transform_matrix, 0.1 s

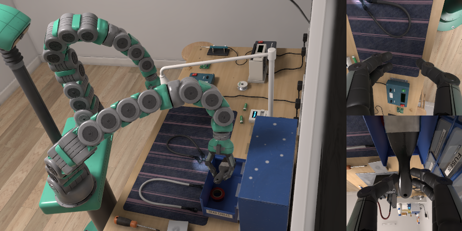R 673 -302 227, -14 -40 -91, 95 -31 0, 21, tips 0 -18 146, 12 19 146, -12 21 146. L 439 185 210, 16 -5 -99, -94 30 -17, 45, tips 0 32 145, 12 -31 146, -12 -30 146. Camera 677 -1162 1304, -11 75 -66, 99 0 -16
right matrix: 0.282 0.950 -0.136 0.673 0.861 -0.313 -0.400 -0.302 -0.422 -0.004 -0.906 0.227; gripper: 0.021; thumb: 0.000 -0.018 0.146; index: 0.012 0.019 0.146; middle: -0.012 0.021 0.146
left matrix: -0.301 -0.939 0.165 0.439 -0.954 0.297 -0.049 0.185 -0.003 -0.172 -0.985 0.210; gripper: 0.045; thumb: 0.000 0.032 0.145; index: 0.012 -0.031 0.146; middle: -0.012 -0.030 0.146

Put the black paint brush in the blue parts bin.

right matrix: 0.281 0.950 -0.134 0.675 0.863 -0.311 -0.398 -0.302 -0.420 -0.004 -0.907 0.214; gripper: 0.005; thumb: 0.000 0.004 0.135; index: 0.012 0.001 0.139; middle: -0.012 0.002 0.139
left matrix: -0.301 -0.939 0.164 0.439 -0.954 0.297 -0.049 0.186 -0.002 -0.171 -0.985 0.210; gripper: 0.046; thumb: 0.000 0.033 0.144
